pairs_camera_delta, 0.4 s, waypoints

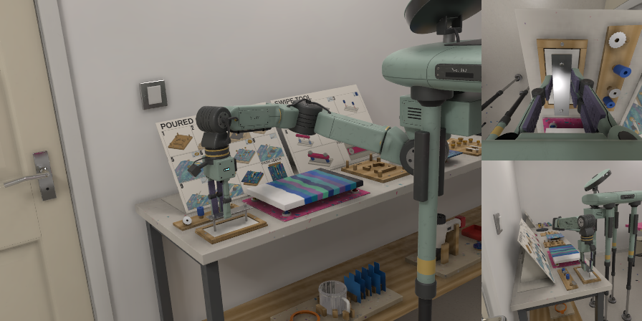R -48 131 1333, 9 96 26, -52 -18 83, 31. Base. Camera 539, -9 -96 -26

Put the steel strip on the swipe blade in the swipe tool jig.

position x=+1 y=+9 z=+3 grip=-9 | base forward=+0 left=+0 turn_left=+0.0
